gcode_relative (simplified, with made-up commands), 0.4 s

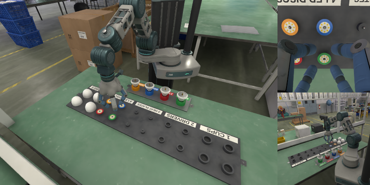R 433 -375 80, -1 1 -100, 97 23 0, 47, tips 0 -33 158, 33 0 157, 0 33 158, -33 0 158. Base. Camera 926 -265 575, -75 3 -66, 7 100 -3

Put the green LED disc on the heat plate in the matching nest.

G91 G1 X24.1 Y-12.8 Z-30.0 A0.0 B0.0 C0.0 S47.4
